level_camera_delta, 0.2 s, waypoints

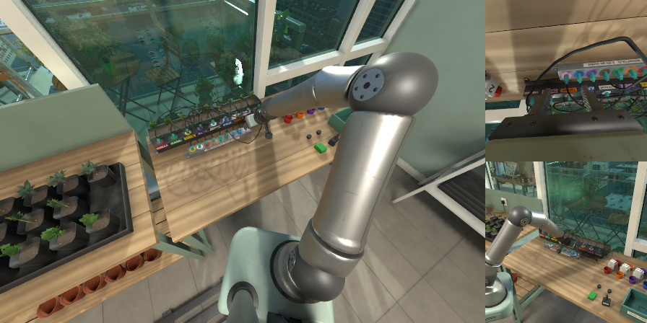R 43 556 597, -27 81 52, -89 1 -46, 60. Base. Head 11 56. Camera 669, 0 83 56, 100 0 0

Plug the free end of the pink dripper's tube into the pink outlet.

R518454466500500500500 B500500500 E501500
